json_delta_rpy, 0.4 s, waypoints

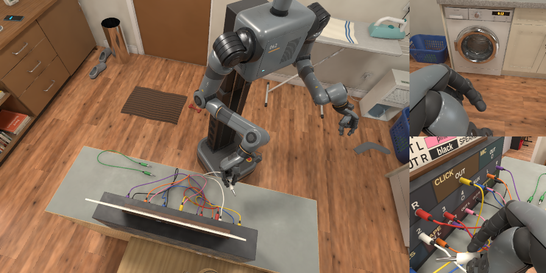R 402 -393 202, 53 -17 -83, -50 -86 -14, 0, tips 15 35 124, 24 58 126, 6 45 64, -14 43 57. L 482 239 208, 48 -30 -83, -35 -93 14, 12, tips 17 -27 123, 25 -66 125, 6 -44 75, -13 -40 67. Base. Camera 594 -684 1076, -43 31 -85, 52 85 5

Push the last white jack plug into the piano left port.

{"right": {"position": {"x": 77.6, "y": 10.6, "z": -15.6}, "rotation": {"roll": -0.4, "pitch": -0.2, "yaw": -27.4}, "thumb": {"thumb_x": 3.3, "thumb_y": 9.5, "thumb_z": -2.4}, "index": {"index_x": -1.1, "index_y": -8.6, "index_z": -3.0}, "middle": {"middle_x": 0.0, "middle_y": 0.0, "middle_z": 0.1}, "ring": {"ring_x": 0.0, "ring_y": 0.0, "ring_z": 0.1}}, "left": {"position": {"x": 0.6, "y": 0.2, "z": -0.3}, "thumb": {"thumb_x": -0.4, "thumb_y": 0.6, "thumb_z": -0.1}, "index": {"index_x": 0.1, "index_y": 0.1, "index_z": 0.0}, "middle": {"middle_x": 0.0, "middle_y": 0.1, "middle_z": -0.8}, "ring": {"ring_x": -0.2, "ring_y": 0.4, "ring_z": -0.2}}}
